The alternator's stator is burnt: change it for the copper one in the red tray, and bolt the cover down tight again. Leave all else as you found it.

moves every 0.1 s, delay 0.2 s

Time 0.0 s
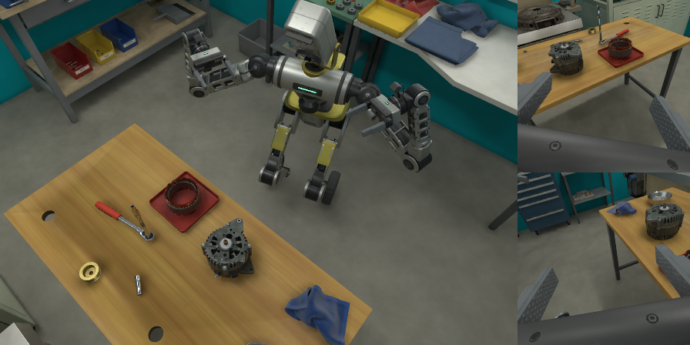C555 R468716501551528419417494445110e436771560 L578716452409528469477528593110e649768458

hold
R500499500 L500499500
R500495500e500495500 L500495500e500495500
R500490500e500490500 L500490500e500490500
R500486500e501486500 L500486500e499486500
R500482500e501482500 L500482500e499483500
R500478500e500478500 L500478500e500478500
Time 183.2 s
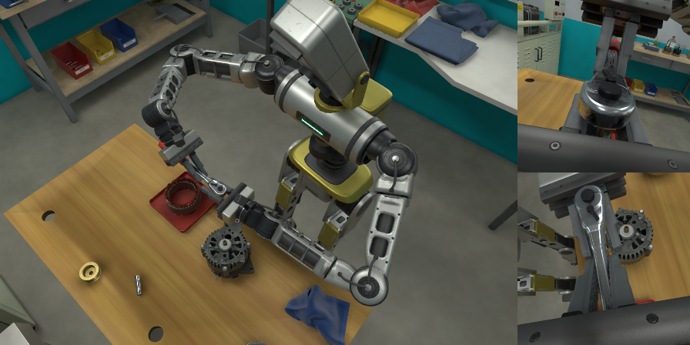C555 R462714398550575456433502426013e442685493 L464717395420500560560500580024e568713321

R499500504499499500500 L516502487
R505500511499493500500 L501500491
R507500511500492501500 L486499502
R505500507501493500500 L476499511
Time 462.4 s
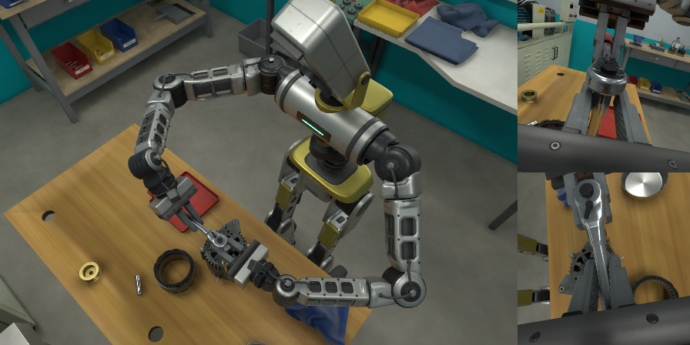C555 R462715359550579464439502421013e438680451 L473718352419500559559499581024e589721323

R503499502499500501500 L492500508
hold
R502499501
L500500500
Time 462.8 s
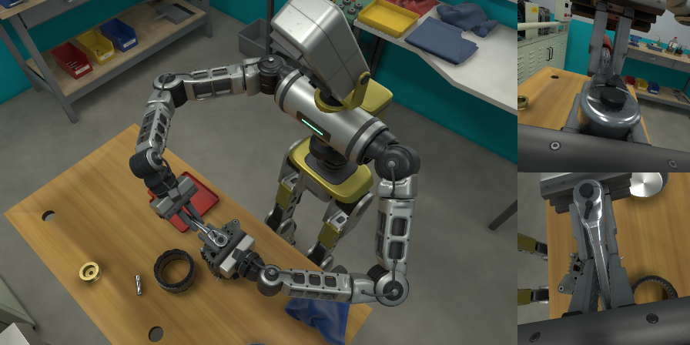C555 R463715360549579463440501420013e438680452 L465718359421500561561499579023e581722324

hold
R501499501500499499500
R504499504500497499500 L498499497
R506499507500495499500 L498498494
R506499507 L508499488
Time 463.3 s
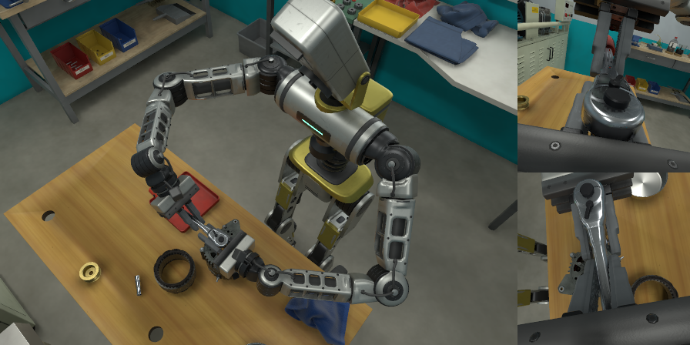C555 R463715360549579463439500420013e438680452 L465718359421500561561499579023e581722324

R505500506501495499500 L518500479
L525501474
R503500503501495499500 L525501475
R498500497501500499500 L518500486
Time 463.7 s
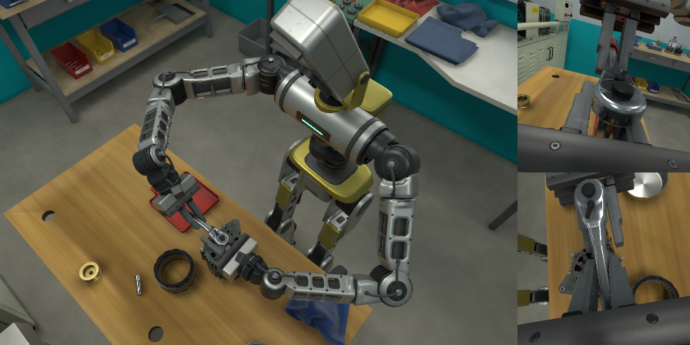C555 R464715361549579462440499420013e437680453 L469718356421500561561499579024e584722324

R492500490501505499500e501497492 L510498500
R492500490e501497493 L495499513
R494500494499504500500e500499500 L483501521
Re499497502 L477502528
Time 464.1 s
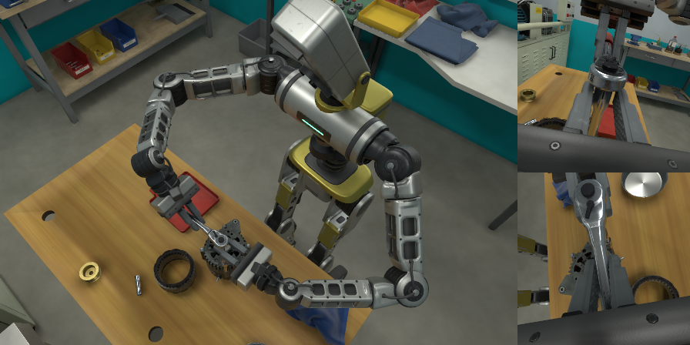C555 R463715360549579463439502421013e438679451 L476718350420500560560500580024e592720323

R498499496499505501500 L476502527e474502501
R504499502499501501500 L482500516e479497501
R509499509499496501500e499503507 L491498502e489497501
R508499510499495500500 L505499488
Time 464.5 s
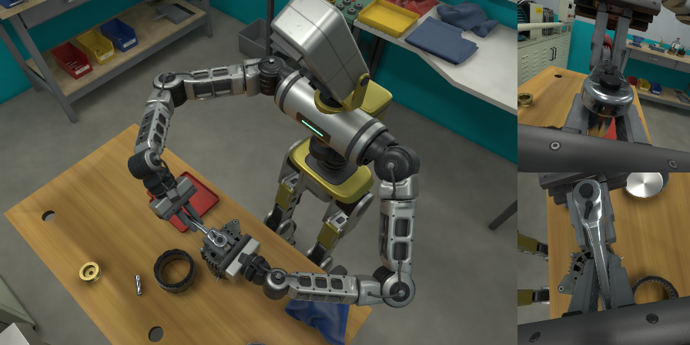C555 R462715360550579464440502420013e438678451 L467718357420499560560499580024e583722324

L518500479
R505500505 L524501473
R503500504502496499500 L525501474
R497500497501500499500 L519500486
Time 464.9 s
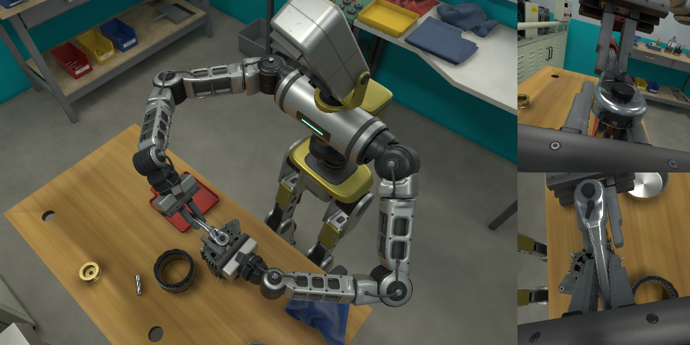C555 R464715361549579462440499420013e437679453 L469718356421499561561499579024e584721324

R492500490501504499500 L510498500
R492499491500505499500 L495499514
R495500494499505500500 L483500522
L477501528
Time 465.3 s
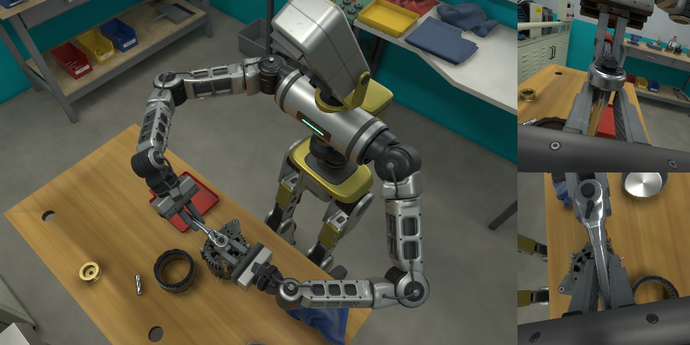C555 R463715360549579463439501421013e438679451 L476718350420500560560499580023e592720323

R498499496499504501500 L477501527
R503499502499500501500 L482500515
R509499509499496501500 L490499503
R509499510499495500500 L504499489
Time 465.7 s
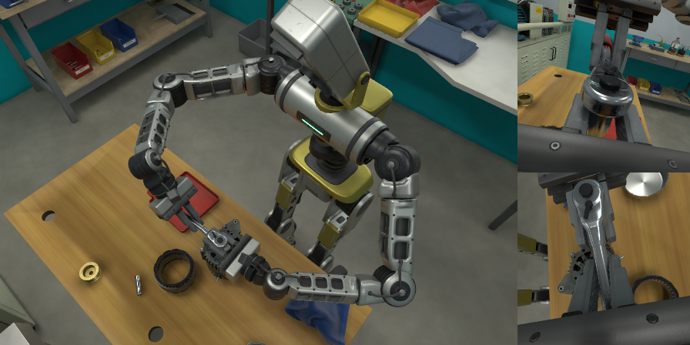C555 R462715360550579464440502420013e438679451 L467718357420499560560499580024e584722324

R506500506 L518500479
L525501472
R503500504502496499500 L525502474
R497501498502501499500 L519500486
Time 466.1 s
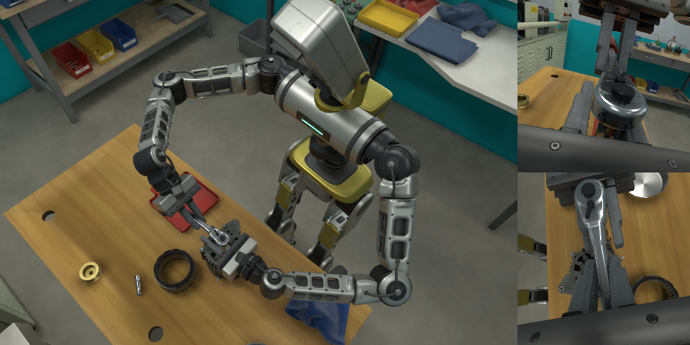C555 R464715361549579462440499420013e437679453 L467718357421499561561499579024e584722324

R491501491501505499500 L511498498
R491501491501505499500 L496498512
L483500521
L477501528
